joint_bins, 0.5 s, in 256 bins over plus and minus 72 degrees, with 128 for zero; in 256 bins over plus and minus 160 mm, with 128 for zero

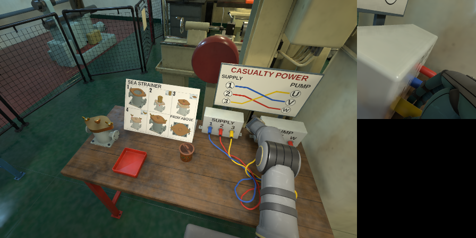R joints 3 66 0 59 122 -47 -48, 667 -143 60, 37 -5 -93, 0 -100 5, 18, tips 10 21 104, 19 52 106, 5 52 106. Torso joints 578. Base. Camera 20 178 753, 70 17 -70, 24 -97 0

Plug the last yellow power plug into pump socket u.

127 107 126 152 126 130 132 160 130 115 129 127 144 128 127 144 128 128 128 128 128
